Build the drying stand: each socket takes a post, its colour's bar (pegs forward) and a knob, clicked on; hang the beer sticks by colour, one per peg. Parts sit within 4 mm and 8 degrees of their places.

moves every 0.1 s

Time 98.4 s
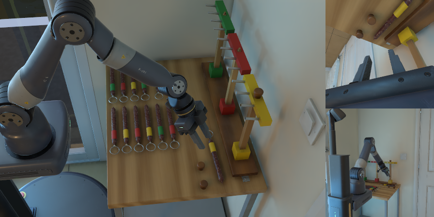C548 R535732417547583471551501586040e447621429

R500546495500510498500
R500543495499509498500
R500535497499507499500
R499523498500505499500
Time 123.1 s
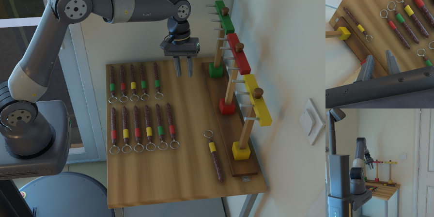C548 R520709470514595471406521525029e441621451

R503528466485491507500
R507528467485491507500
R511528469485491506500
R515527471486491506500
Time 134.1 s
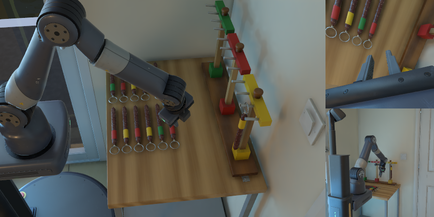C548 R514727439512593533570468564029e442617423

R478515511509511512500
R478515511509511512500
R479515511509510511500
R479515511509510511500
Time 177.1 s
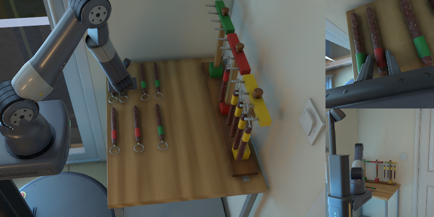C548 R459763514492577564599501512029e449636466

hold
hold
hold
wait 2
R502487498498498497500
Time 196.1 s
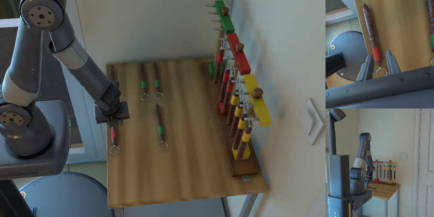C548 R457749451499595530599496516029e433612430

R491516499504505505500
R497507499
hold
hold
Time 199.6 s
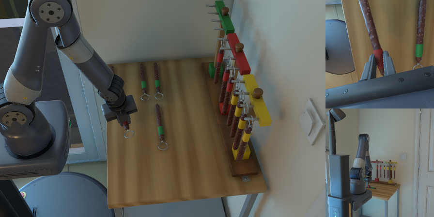C548 R468749454512598517593483533017e433613436

R526483509491489488500
R527483509491490488500
R526483509491490488500
R525484509491490488500
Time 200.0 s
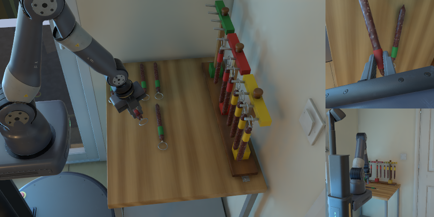C548 R480742459527596507582473550017e428611439

R527483509491489488500
R527483509491489488500
R526483509490490488500
R526482510491490488500
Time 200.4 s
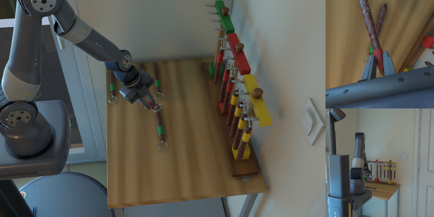C548 R491735463544590499567468567017e426610443

R527482510491489488500
R527482510491489488500
R526483510491490488500
R526482510491490488500
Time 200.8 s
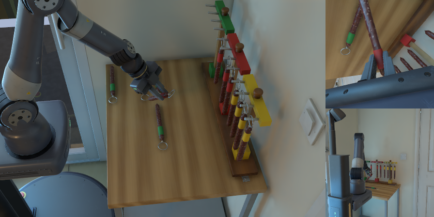C548 R503727468559580495550468581017e426611445

R526482510490489488500
R527481510490489488500
R526482511491490488500
R526481512491490488500
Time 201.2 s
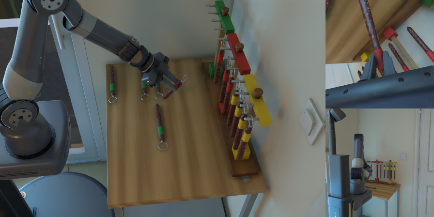C548 R515720473573568495531474591017e428613448

R526482511491489488500
R526481511491489488500
R526481511491490488500
R526482511491490488500
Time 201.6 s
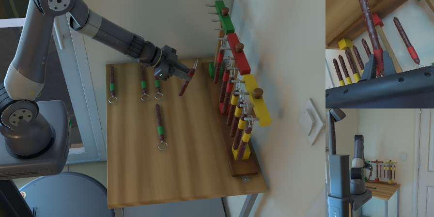C548 R527712478585553499512484598017e431615450

R526483511491489488500
R526483511491489488500
R526485510491490489500
R525489507493492491500
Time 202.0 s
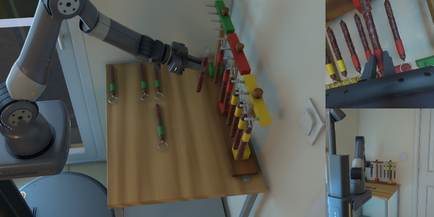C548 R539706483592539506494497600017e436618451

R522494504496494493500
R512497502498497496500
hold
hold
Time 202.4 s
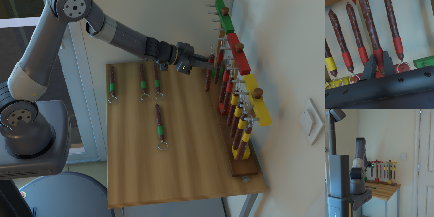C548 R544705484593535509490500600017e440621452

R499499499500500500500
hold
R501499499
R510500499
R520501500
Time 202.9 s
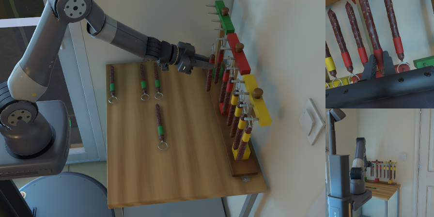C548 R546705484593535509490500600017e441621452

R524504502
R522505502
R514507501
R506507500500500500512
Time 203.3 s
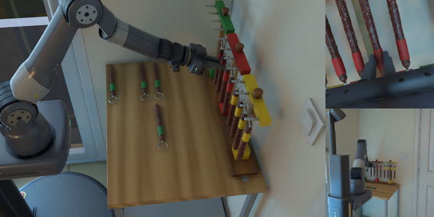C548 R555707485593535509490500600017e447626453

hold
hold
hold
hold
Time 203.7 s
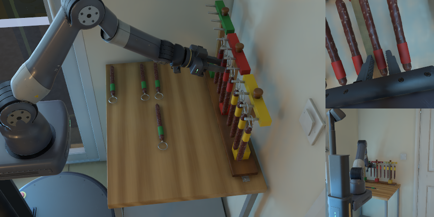C548 R556709485593535509490500600029e448627453

hold
hold
hold
R498499498
hold
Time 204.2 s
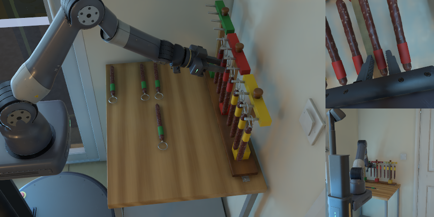C548 R555709485593535509490500600029e448627453

hold
hold
R487496498502501502500
R475495498505503505500
R473499501507506509500
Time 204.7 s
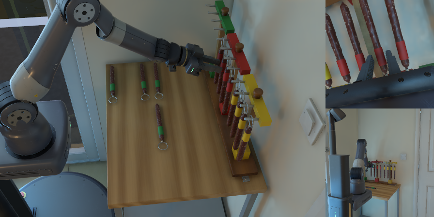C548 R550707485592538508492496600029e444624453

R478505503509508512500
R481509506510509513500
R482511506510509513500
R483512507510509512500
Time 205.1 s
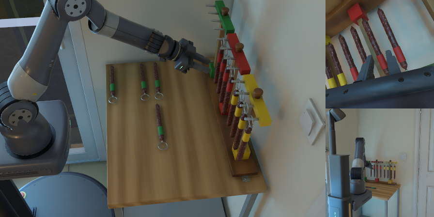C548 R541711487584554503507483598029e439621454

R483512507511509512500
R483513508511509513500
R483513508510509513500
R483514508510509513500
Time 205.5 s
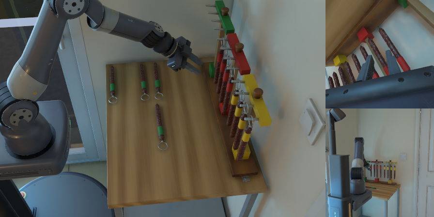C548 R534717491573568502525470592029e438621455

R483513508511509513500
R483513508510509513500
R483513508510509513500
R483513509511509513500
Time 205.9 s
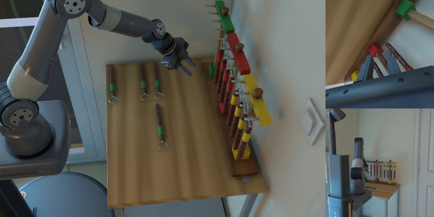C548 R527723495559581504544464582029e438621456

R483512509511509512500
R483512509510509512500
R483512509510508513500
R483512510511509513500
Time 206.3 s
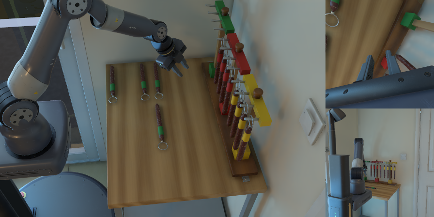C548 R520729500544589511561461569029e439623457

R483512510511509513500
R483512510510509512500
R484512509510509512500
R484511510511508513500
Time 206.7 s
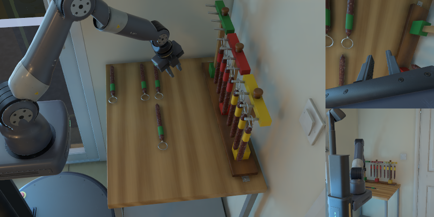C548 R513734505529594520577465553029e442624458

R484511510511508513500
R483511510510509513500
R483511510510509512500
R483511510510509512500
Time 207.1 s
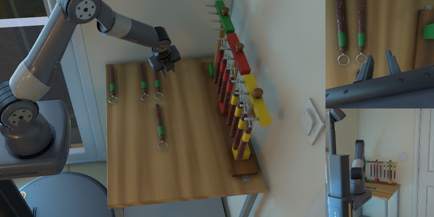C548 R506740510515594532589473537029e445627458

R484511510510509513500
R485511510511509513500
R485511510511508512500
R486511509511508512500
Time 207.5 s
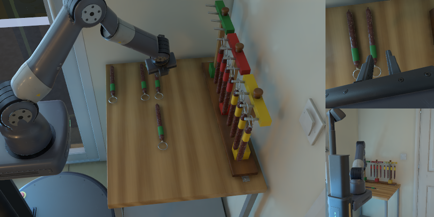C548 R499745515502589545597486522029e448630459

R488513508510509512500
R491516506508507511500
R494516503507505508500
R497509501504503504500
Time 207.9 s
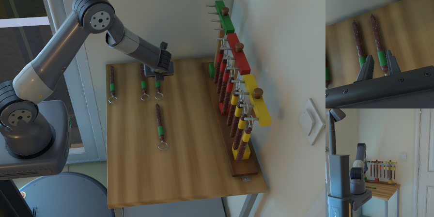C548 R496752518494582557600500510029e454636459

R499502499
hold
hold
R499510499
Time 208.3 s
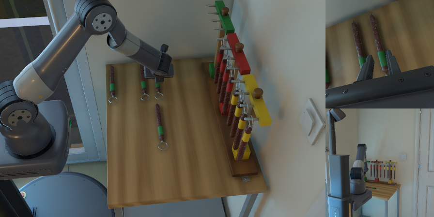C548 R495753518494582557600501509029e454637459

R499520500
R499522500
R500517499
R499513499
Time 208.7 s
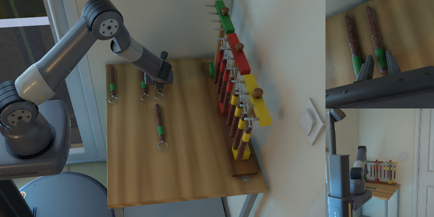C548 R495762518494582557600501509029e458643462

R499509499
R499504499
hold
hold
R500499499500500499486
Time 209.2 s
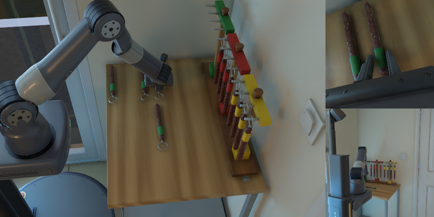C548 R495764518494582557600501509029e459644462

hold
R499499499500500500500
hold
hold
hold
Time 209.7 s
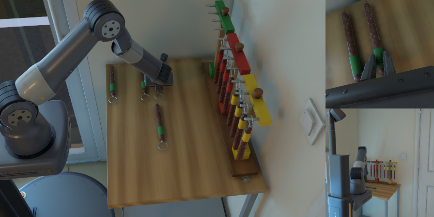C548 R495764518494582557600500509017e459644462

R500487499498498497500
R502477499495495494500
R504475499493492491500
R506479499492490489500
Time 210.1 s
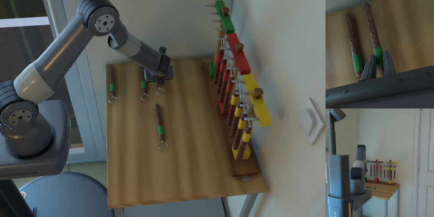C548 R496757518497586551598493516017e454638462

R507481499491489489500
R509482499491489489500
R510482500491489488500
R511482500491490488500
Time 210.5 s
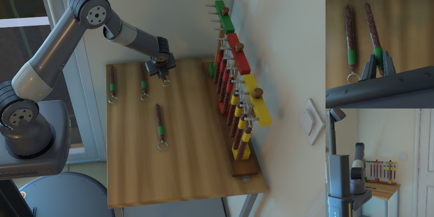C548 R501749518505592539592480534017e449633463

R510482500491490488500
R511482500491489488500
R511482500491489489500
R511482500491490489500
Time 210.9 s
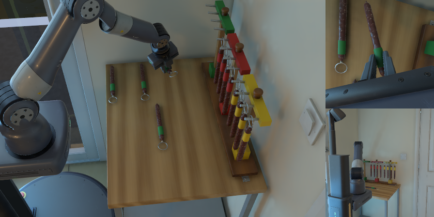C548 R506742518516595527580471552017e445630464

R512482500491490488500
R511482500491490488500
R511482501491489488500
R512481501491489488500
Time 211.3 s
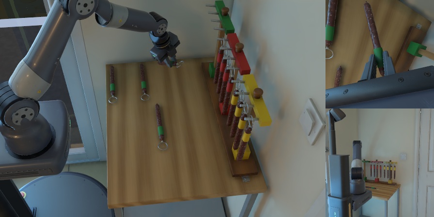C548 R511734518530594518565467568017e441628465

R512481500491490488500
R512481500491490488500
R512481501491489489500
R512481501491489489500
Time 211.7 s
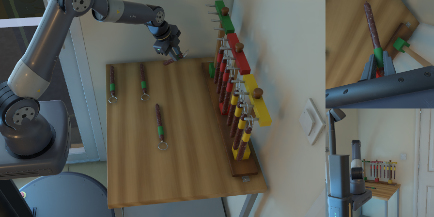C548 R517726519543589511547468582017e438627466

R512481501491490488500
R512481501491490488500
R511481502491489488500
R512480502491489488500
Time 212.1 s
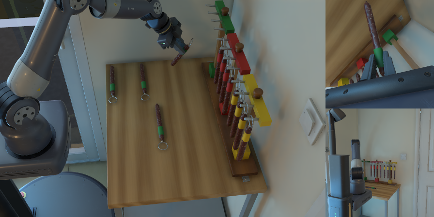C548 R522718520557582507527473593017e436626467

R512481502491490488500
R513481502491490488500
R513481502491489488500
R514481502491489488500
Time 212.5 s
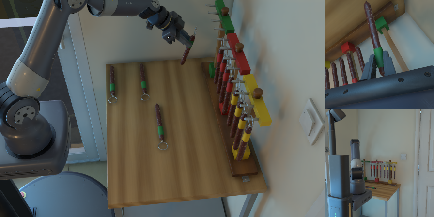C548 R528710521570571506507484598017e435625467

R514483502491490489500
R516486502491490489500
R518490502493491490500
R518494502495494492500
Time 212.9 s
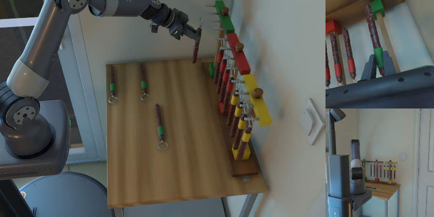C548 R536705523579560509491497600017e436626468

R512497501497497496500
hold
hold
hold
